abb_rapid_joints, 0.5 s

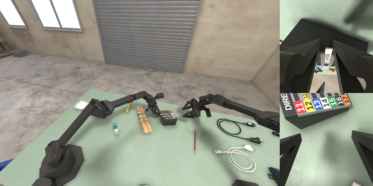R joints 20 24 91 40 56 96, 490 -197 83, 4 58 -81, 99 -10 -2, 66. L joints 40 55 44 40 66 -42, 472 -27 47, -15 -63 -76, 91 21 -36, 16. Camera -76 16 680, 77 15 -63, 19 -98 0
T_ROB_R: MoveAbsJ [20.2,24.3,90.9,39.8,55.6,95.8], vmax, fine, tool0;
T_ROB_R: g_MoveTo 66.0;
T_ROB_L: MoveAbsJ [39.7,55.2,44.2,39.6,66.2,-42.3], vmax, fine, tool0;
T_ROB_L: g_MoveTo 16.0;

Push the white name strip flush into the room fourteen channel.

T_ROB_L: MoveAbsJ [37.2,46.2,65.7,55.3,52.4,-60.9], vmax, fine, tool0;
